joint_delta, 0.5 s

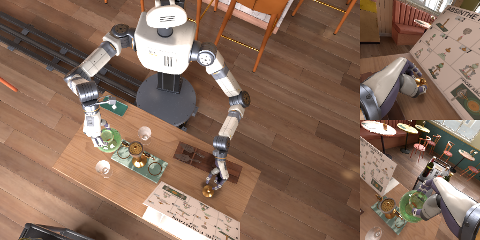R joints 96 22 -43 75 62 -102 46, 639 -114 1150, -1 29 -96, 100 2 0, 47, tips 15 15 124, 24 77 125, 6 78 125, -10 43 56, -22 41 51. L joints 21 45 -12 99 20 -52 98, 674 390 810, 69 -45 -57, -54 -84 0, 16, tips 15 -25 124, 15 -69 125, 7 -43 74, -10 -40 66, -22 -39 59. Torso joints 544. Base. Camera 987 220 2407, -36 -4 -93, -21 98 5

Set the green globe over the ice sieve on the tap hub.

R527406467446549550462485t503536490i498481496m500481494r500500501l500500500 L500500500501499500500499t500500500i500500500r500500500l500500500
